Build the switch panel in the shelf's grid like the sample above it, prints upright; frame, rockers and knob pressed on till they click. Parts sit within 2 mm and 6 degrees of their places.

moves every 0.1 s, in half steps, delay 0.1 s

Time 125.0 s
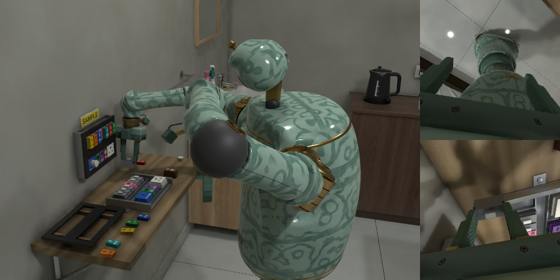C520 R430661630494599485595501468041e502603650 L499616482500600500484500599110e507563410

R578492434500494498500
R539498441498494498500
R499504460497494496500
R480506477
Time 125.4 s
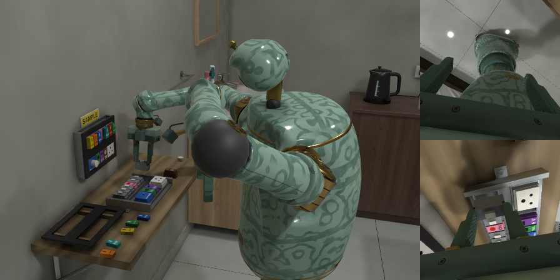C520 R443659617495599484596501472041e512601654 L500616482500600500484500599110e507563410

R484512490500498500500
R495516497
R500510500
R500504500
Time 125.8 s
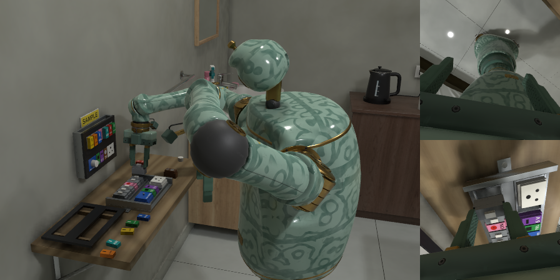C520 R440662615496599484596500474041e508602652 L500616482500600500484500599110e507563410

hold
hold
R500514502
R500530502
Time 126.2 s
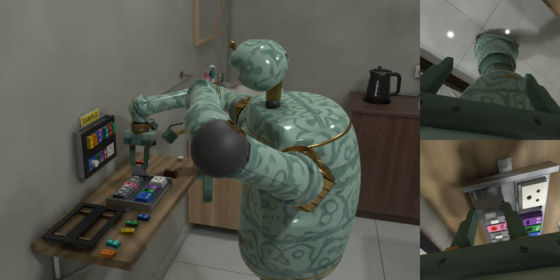C520 R440663615495599484596500474041e508602652 L500616482500600500484500599110e507563410

R500536500
R500532498
R500524500e494496499
R502522500
